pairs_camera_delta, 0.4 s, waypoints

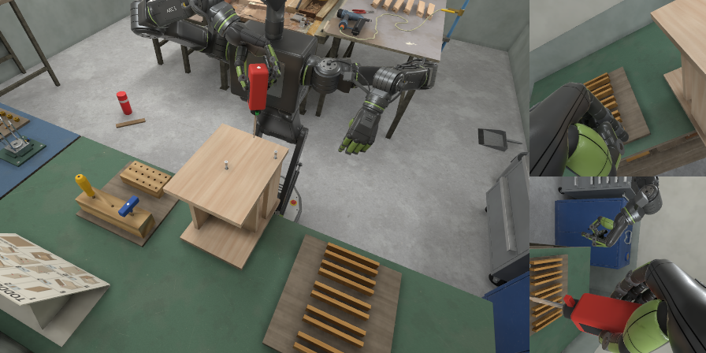R -18 -227 724, 9 99 10, 98 -10 20, 37, tips 15 19 124, 21 71 125, 4 71 125, -12 70 122, -28 90 109. L 235 -84 893, -27 56 78, 34 -71 62, 0, tips 21 -44 80, 18 -48 125, 7 -44 74, -10 -40 67, -22 -39 59. Base. Camera 1778, 6 -64 -77

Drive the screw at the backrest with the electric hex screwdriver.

R: position x=+65 y=+16 z=+24 rotation rx=-0.1 ry=-5.6 rz=-6.9 grip=-15 thumb thumb_x=-2 thumb_y=+17 thumb_z=-4 index index_x=+0 index_y=-9 index_z=-2 middle middle_x=+0 middle_y=-5 middle_z=-1 ring ring_x=+0 ring_y=-4 ring_z=+0 little little_x=+0 little_y=+0 little_z=+0 | L: position x=+0 y=+0 z=+0 thumb thumb_x=+0 thumb_y=-1 thumb_z=+1 index index_x=-1 index_y=-1 index_z=+0 middle middle_x=+0 middle_y=+0 middle_z=+0 ring ring_x=+0 ring_y=+0 ring_z=+0 little little_x=+0 little_y=+0 little_z=+0 | base forward=+0 left=+0 turn_left=+0.0
